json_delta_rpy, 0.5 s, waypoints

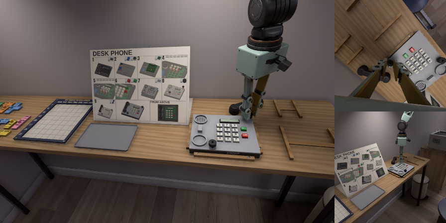R 332 -676 63, 1 0 -100, 79 61 0, 24. Camera 480 -83 520, 21 -77 -61, -98 -18 -11

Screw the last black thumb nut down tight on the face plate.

{"arm": {"position": {"x": 0.0, "y": -0.3, "z": 0.3}, "rotation": {"roll": 0.0, "pitch": 0.2, "yaw": 0.2}, "grip": 0.22}}
